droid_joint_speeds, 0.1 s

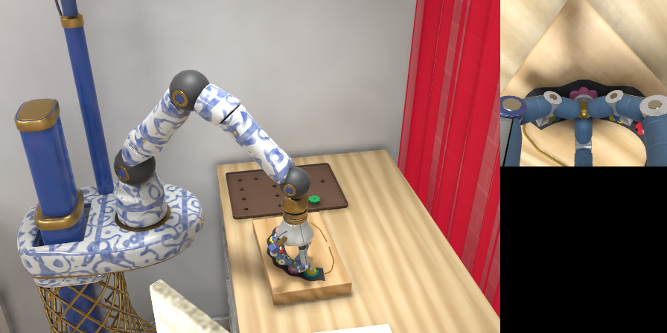R joints 38 33 5 100 -4 46 -136, 457 -267 898, 1 0 -100, -26 96 -1, 9, tips 0 -13 131, 12 6 131, -10 5 131. Torso joints 522. Base. Camera 245 -1366 1871, 8 85 -52, 99 -12 -4

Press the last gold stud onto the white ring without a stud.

[0.00, -0.03, 0.00, -0.03, 0.00, 0.05, 0.00, 0.93, 0.000, -0.012, 0.005, 0.015, 0.008, 0.005, -0.015, 0.008, 0.005, 0.001, 0.000, 0.000, 0.00]
